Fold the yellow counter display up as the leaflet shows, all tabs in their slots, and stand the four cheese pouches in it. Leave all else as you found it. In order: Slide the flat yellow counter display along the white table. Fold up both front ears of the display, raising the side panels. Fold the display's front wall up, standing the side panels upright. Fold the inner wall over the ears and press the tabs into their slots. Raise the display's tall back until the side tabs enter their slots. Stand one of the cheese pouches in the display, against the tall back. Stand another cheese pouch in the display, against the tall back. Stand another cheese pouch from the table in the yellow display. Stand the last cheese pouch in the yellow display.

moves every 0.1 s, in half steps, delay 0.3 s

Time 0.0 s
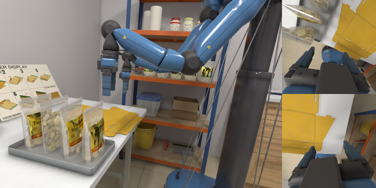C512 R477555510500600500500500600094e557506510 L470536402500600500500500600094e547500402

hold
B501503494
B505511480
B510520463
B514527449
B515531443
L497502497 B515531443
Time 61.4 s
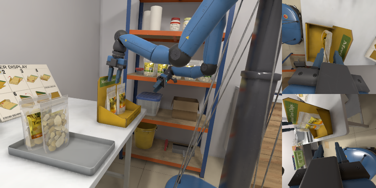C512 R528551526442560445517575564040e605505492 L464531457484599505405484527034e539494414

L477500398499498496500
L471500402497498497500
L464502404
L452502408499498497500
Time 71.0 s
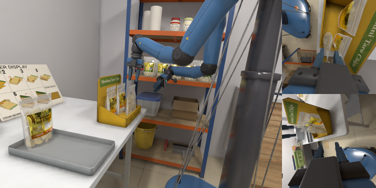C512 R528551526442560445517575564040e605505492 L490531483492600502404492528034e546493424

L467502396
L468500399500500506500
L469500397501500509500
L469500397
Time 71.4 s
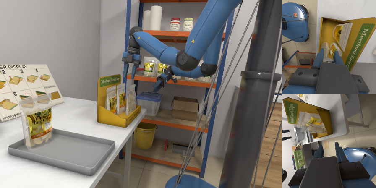C512 R528551526442560445517575564040e605505492 L484527462488599504405488528037e548497413

L466500398
L464500400497500497500
L459500402
L442500413497498495500
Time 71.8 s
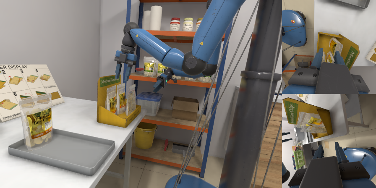C512 R528551526442560445517575564040e605505492 L476527439484599505405484528040e551500403

L427502427497498495500
L415500438497500497500
L409500445
L406500448
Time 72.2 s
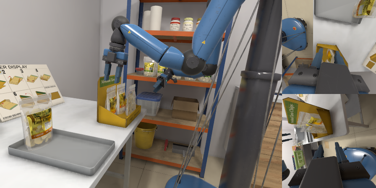C512 R528551526442560445517575564040e605505492 L468527420486599504405486528040e546499398

L405500450499500502500
L407498450
L407498450501500503500
L405500450501500504500
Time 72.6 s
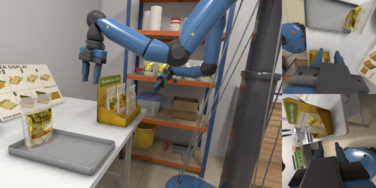C512 R528551526442560445517575564040e605505492 L447527405489599503405489528040e530492395

L407500450
L423498460
L440498472
L449498475
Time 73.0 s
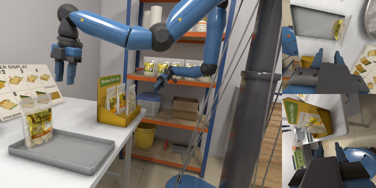C512 R528551526442560445517575564040e605505492 L426528394488599504405488528040e513479391

L456496479
L476496490
hold
hold
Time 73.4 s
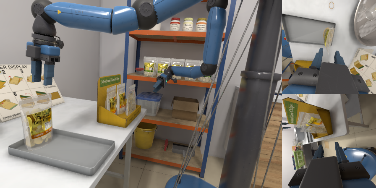C512 R528551526442560445517575564040e605505492 L412528386488599504405487528040e499462387

hold
hold
L502522501502500507500
L503544499504498512500
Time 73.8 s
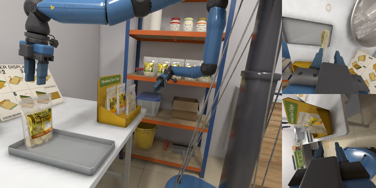C512 R528551526442560445517575564040e605505492 L409528384487599503405487528040e495455386

L505554497504498512500
L501552498504500512500
L500552500504500512500
L499546502503500511500
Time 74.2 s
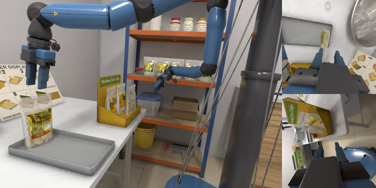C512 R528551526442560445517575564040e605505492 L409532384483598505405482527040e498460386

L501530503501500509500
hold
hold
L501498498500500500460
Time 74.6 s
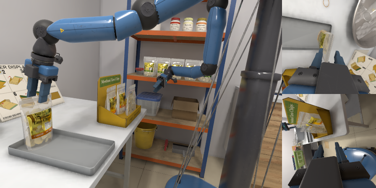C512 R528551526442560445517575564040e605505492 L409544384474596508407473526040e501465385

hold
L500500500
hold
hold
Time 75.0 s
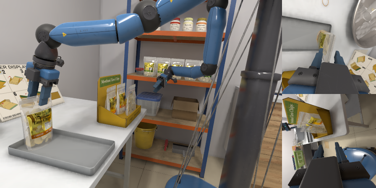C512 R528551526442560445517575564040e605505492 L409545384472596508408471526040e502467385

hold
hold
hold
hold
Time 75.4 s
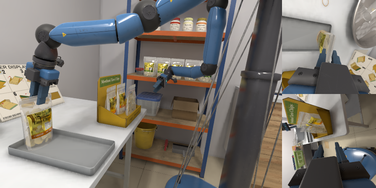C512 R528551526442560445517575564040e605505492 L409545384472596508408471526015e502466385

hold
L504474501
L508450503
L515442507
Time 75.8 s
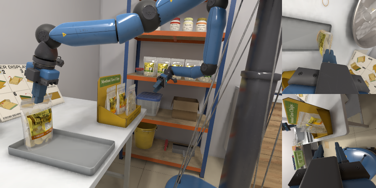C512 R528551526442560445517575564040e605505492 L409545384473596508408471526002e502466385

L523444512499500497500
L536456518
L547470522
L562480529501500498500
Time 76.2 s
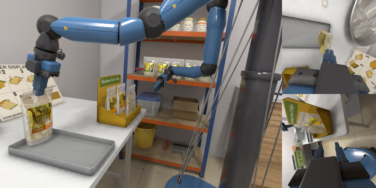C512 R528551526442560445517575564040e605505492 L411536385472596508408471526002e507472386

L572482532
L580482537
L585482541499500497500
L589482542
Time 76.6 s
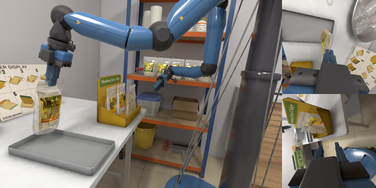C512 R528551526442560445517575564040e605505492 L421529390474596507407473526002e516482388

L589482542499500496500
L587484543
L584486545
L583490549501502498500
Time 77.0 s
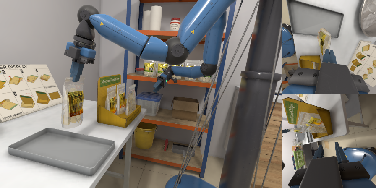C512 R528551526442560445517575564040e605505492 L437525397474596507407473526002e531493392

L579492554
L570496563
L561500571
L550500578
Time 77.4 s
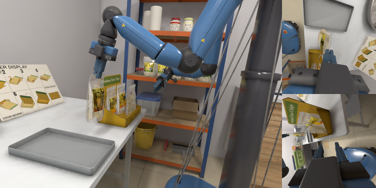C512 R528551526442560445517575564040e605505492 L456522407475597506407475526002e545499395

L542500583502500501500
L534502589
L529500592501500498500
L522498587
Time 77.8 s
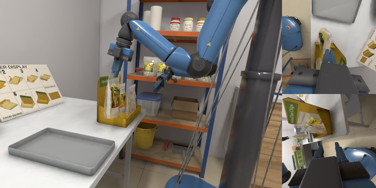C512 R528551526442560445517575564040e605505492 L472521423476597506407475527002e554502398

L518500580499500496500
L514500566
L513500551501502498500
L510500535501502498500
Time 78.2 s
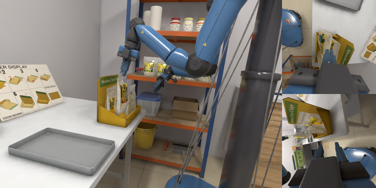C512 R528551526442560445517575564040e605505492 L479521443476597506407476526002e554501403

L506500521501500498500
L503498509501500498500
hold
hold
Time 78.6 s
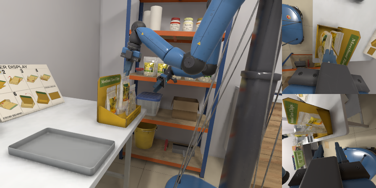C512 R528551526442560445517575564040e605505492 L481522455479597506406478527002e552500408

hold
hold
hold
hold
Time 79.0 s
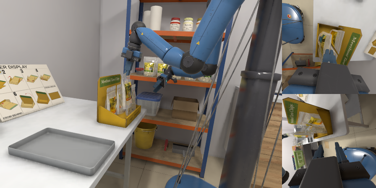C512 R528551526442560445517575564040e605505492 L482522456479598506406479527002e551499409

hold
L496526499497500495500
L494552498497500491500
L494560498497500491500
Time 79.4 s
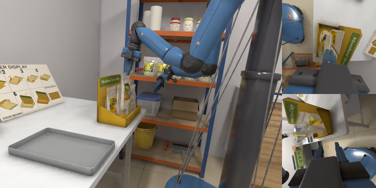C512 R528551526442560445517575564040e605505492 L482522456479598506406479527002e551499409

L494558498497500491500
L498554499499500491500
L501550498499500491500
L503542499498500493500
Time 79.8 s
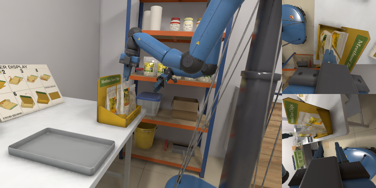C512 R528551526442560445517575564040e605505492 L481529456484599504405484527002e551499409

L500534500498500493532
L500518500
L500504500
hold
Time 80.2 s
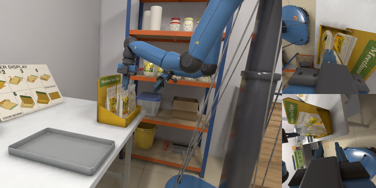C512 R528551526442560445517575564040e605505492 L480542455491600502404491527002e550499409

hold
hold
hold
hold
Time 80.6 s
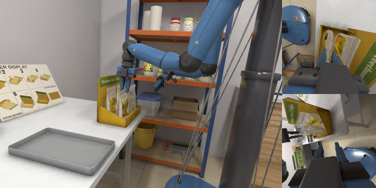C512 R528551526442560445517575564040e605505492 L480545456493600502404493527027e549499409

L505454497501500504500
L509412492501500509526
L503414465503500509500
L492438434503500509500
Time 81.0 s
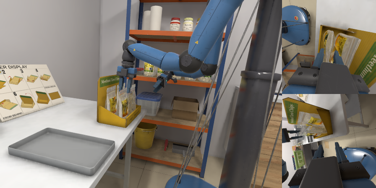C512 R528551526442560445517575564040e605505492 L480545456493600502404493527034e549499409

L481466410501500509500
L474488399501500509500
L472498394501500509500
L474498394501500509500
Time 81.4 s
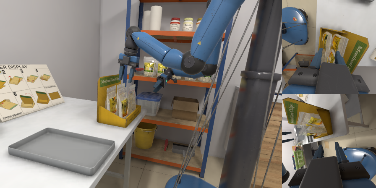C512 R528551526442560445517575564040e605505492 L481528448486599504405485527050e551500406

L475496397503500509500
L477498404501500509500
L486498441500500506500
L494500479
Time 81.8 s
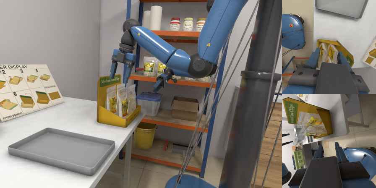C512 R528551526442560445517575564040e605505492 L475526428480598506406480527060e555502398

hold
hold
hold
hold
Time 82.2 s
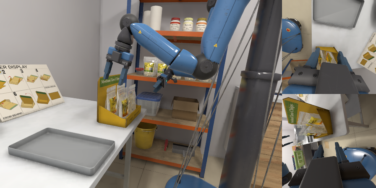C512 R528551526442560445517575564040e605505492 L471526412475597508407474527060e557503394

hold
hold
hold
hold
